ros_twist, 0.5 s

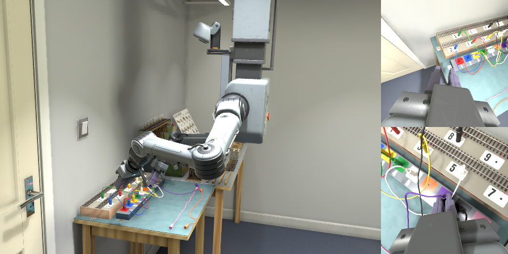R 503 -110 49, 36 38 -85, 71 -70 0, 10. L 467 339 197, 56 -32 -77, -49 -87 0, 22. Base. Camera -160 1652 735, 24 -95 -20, -97 -25 3

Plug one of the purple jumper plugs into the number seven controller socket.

right_twist: {linear: {x: 0.002, y: 0.000, z: -0.004}, angular: {x: -0.01, y: 0.00, z: 0.00}}
right_gripper: {position: 0.022}
left_twist: {linear: {x: -0.010, y: -0.032, z: -0.001}, angular: {x: 0.08, y: -0.06, z: -0.14}}
left_gripper: {position: 0.022}
cmd_vel: {linear: {x: 0.000, y: 0.000}, angular: {z: 0.000}}
